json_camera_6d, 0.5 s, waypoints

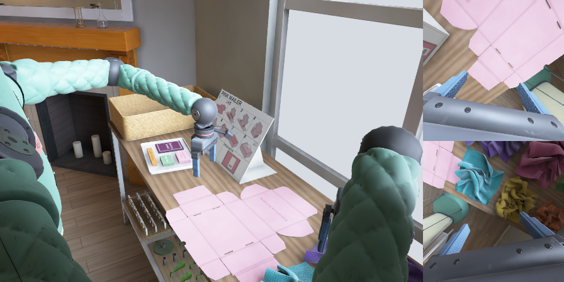R 261 204 622, -4 88 48, 94 20 -29, 110. L -24 87 1229, 0 89 45, -45 40 -80, 110. Base. Camera 796, 0 -89 -45
{"right": {"position": [0.261, 0.204, 0.622], "rotation": [0.348, -0.434, 0.831, 0.937, 0.198, -0.290], "gripper": 0.110}, "left": {"position": [-0.024, 0.087, 1.229], "rotation": [0.893, 0.202, -0.402, -0.449, 0.399, -0.799], "gripper": 0.110}, "base": [0.000, 0.000, 0.000]}

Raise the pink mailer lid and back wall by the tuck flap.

{"right": {"position": [0.259, 0.174, 0.660], "rotation": [0.224, -0.444, 0.868, 0.974, 0.113, -0.194], "gripper": 0.110}, "left": {"position": [-0.024, 0.088, 1.230], "rotation": [0.894, 0.200, -0.400, -0.447, 0.398, -0.801], "gripper": 0.110}, "base": [0.000, 0.000, 0.000]}
